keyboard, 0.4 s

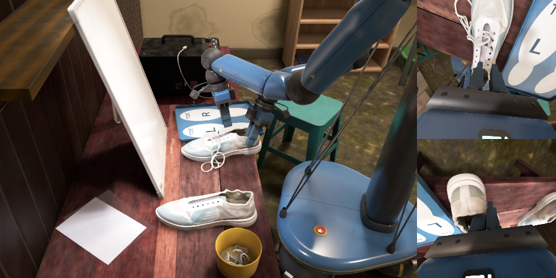R 149 768 1018, -34 89 -30, 34 -19 -92, 9. L 71 713 1056, 23 95 -18, -13 22 97, 19. Base. Camera 825, 1 60 80, 100 -1 0

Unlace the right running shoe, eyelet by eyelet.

R> x9 L> a2 f11 k2 l3 x9
